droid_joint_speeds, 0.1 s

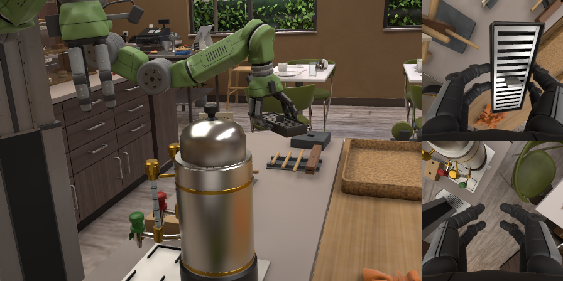R joints -8 41 62 17 111 161 149, 636 -110 1200, 3 4 -100, 86 -51 1, 26, tips 18 -21 147, 18 21 147, -18 21 147, -18 -21 147. L joints 34 15 36 65 121 140 -21, 501 499 1001, 5 13 -99, 37 92 14, 67, tips 18 74 143, 18 -9 143, -18 -8 142, -18 75 145. Torso joints 805. Base. Camera 1244 -450 1331, -69 66 -29, 70 71 -5

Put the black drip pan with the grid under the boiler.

[0.04, 0.00, -0.02, 0.01, 0.03, -0.01, -0.02, 0.80, 0.000, 0.000, 0.000, 0.000, 0.000, 0.000, 0.000, 0.000, 0.000, 0.000, 0.000, 0.000, -0.19, -0.03, -0.04, 0.04, -0.01, -0.04, 0.12, 0.58, 0.000, 0.000, 0.000, 0.000, 0.000, 0.000, 0.000, 0.000, 0.000, 0.000, 0.000, 0.000, 0.000, 0.000, 0.000, 0.00]
